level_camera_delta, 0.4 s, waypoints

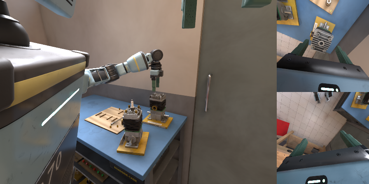R 96 -45 195, 0 100 0, -14 0 99, 110. L 106 240 864, -1 100 1, 36 0 93, 91. Base. Camera 489, -1 30 96, 100 4 0

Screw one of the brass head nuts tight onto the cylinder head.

R500500500500500500500 L433491543500410499433
